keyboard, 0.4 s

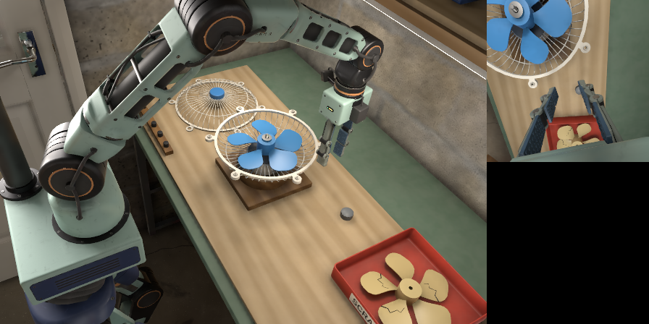R 246 715 768, -1 100 1, 78 0 63, 46. Base. Camera 913, 4 70 71, 100 -5 0

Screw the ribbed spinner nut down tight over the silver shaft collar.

> d50 f62 s33 q5
